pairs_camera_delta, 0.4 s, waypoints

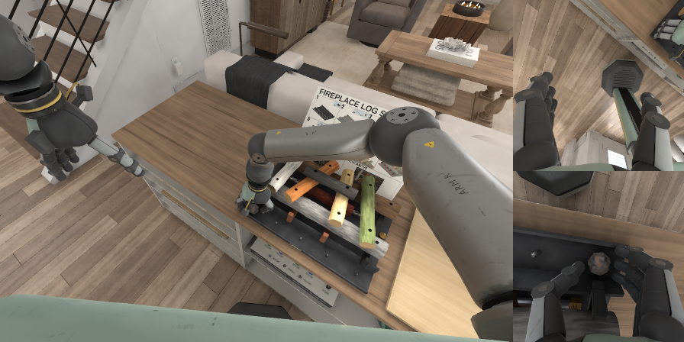R -6 127 784, -7 58 81, -94 -31 15, 45, tips 0 -31 145, 23 33 146, 0 32 147, -23 28 146. L -314 -6 445, 0 61 80, 100 7 -5, 126, tips 0 76 145, 23 -74 147, 0 -74 147, -23 -74 147. Base. Camera 733, 0 -60 -80

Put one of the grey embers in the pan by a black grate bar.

R: position x=+0 y=-9 z=-11 rotation rx=+0.0 ry=+0.0 rz=+0.0 grip=-1 thumb thumb_x=+0 thumb_y=-1 thumb_z=+0 index index_x=+0 index_y=-2 index_z=+0 middle middle_x=+0 middle_y=-1 middle_z=+0 ring ring_x=+0 ring_y=+1 ring_z=+0 | L: position x=+0 y=+0 z=+0 | base forward=+0 left=+0 turn_left=+0.0
